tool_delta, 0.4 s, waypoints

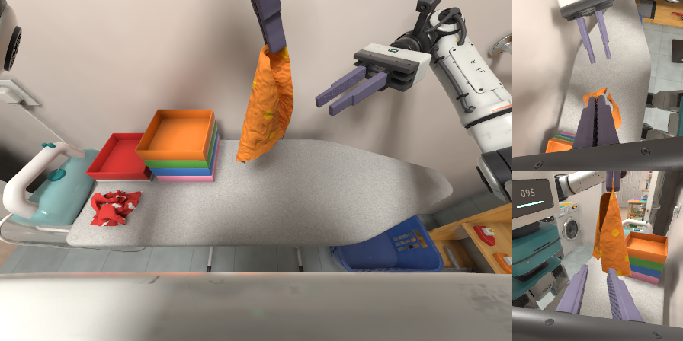R 152 214 322, -84 34 -43, -39 16 90, 33. L 26 92 296, 35 93 12, 34 0 -94, 2. Base. Head 0 55. Camera 1343, 0 82 57, 100 0 0

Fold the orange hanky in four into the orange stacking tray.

R501483513476502504500 L501501499500500500498 B500500500 E500500
